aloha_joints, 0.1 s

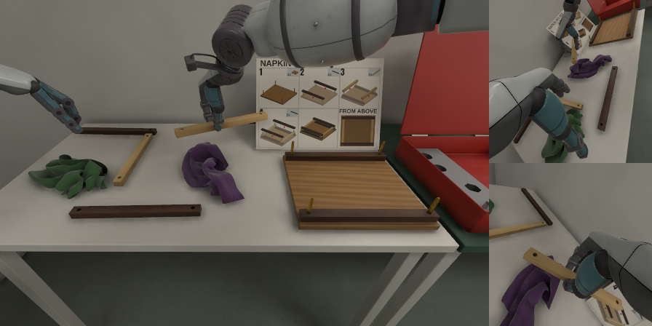R joints 152 20 -115 88 88 -47 47, 866 82 148, 1 0 -100, 90 44 1, 18, tips 21 39 153, 30 77 154, 6 78 154. L joints 105 76 -46 106 103 -78 -16, 678 418 205, 0 -1 -100, -70 71 0, 119, tips 22 14 152, 30 -130 154, 6 -130 154. Torso joints 267. Base. Head 0 35. Camera 269 0 432, 81 0 -58, 0 -100 0
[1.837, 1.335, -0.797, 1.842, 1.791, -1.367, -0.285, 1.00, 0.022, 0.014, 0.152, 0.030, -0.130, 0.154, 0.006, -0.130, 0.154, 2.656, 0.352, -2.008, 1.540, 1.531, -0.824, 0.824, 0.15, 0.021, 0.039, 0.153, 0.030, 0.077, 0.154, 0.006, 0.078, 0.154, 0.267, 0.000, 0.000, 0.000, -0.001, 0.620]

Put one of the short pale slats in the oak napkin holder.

[1.838, 1.334, -0.797, 1.842, 1.789, -1.369, -0.284, 1.00, 0.022, 0.014, 0.152, 0.030, -0.130, 0.154, 0.006, -0.130, 0.154, 2.662, 0.417, -1.994, 1.620, 1.418, -0.917, 1.021, 0.03, 0.024, 0.064, 0.144, 0.029, 0.060, 0.148, 0.007, 0.070, 0.150, 0.267, 0.000, 0.000, 0.000, 0.001, 0.619]
